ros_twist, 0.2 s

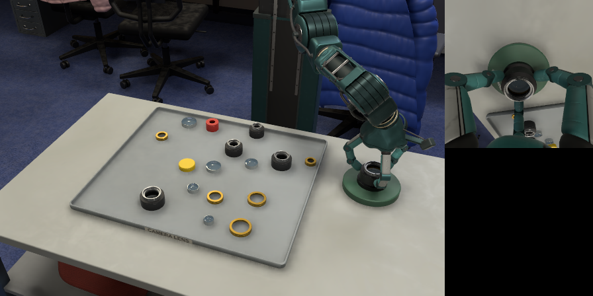R 465 338 45, 0 0 -100, 73 -68 0, 57, tips 0 -36 142, 32 18 142, -32 19 141. Base. Camera 1368 308 755, -75 -28 -60, -34 94 -1

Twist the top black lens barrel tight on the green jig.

twist: {linear: {x: -0.004, y: -0.001, z: 0.003}, angular: {x: -0.02, y: 0.00, z: -2.21}}
gripper: {position: 0.040}
thumb: {thumb_x: 0.000, thumb_y: 0.045, thumb_z: -0.007}
index: {index_x: -0.054, index_y: -0.033, index_z: -0.016}
middle: {middle_x: 0.049, middle_y: -0.027, middle_z: -0.005}
cmd_vel: {linear: {x: 0.000, y: 0.000}, angular: {z: 0.00}}
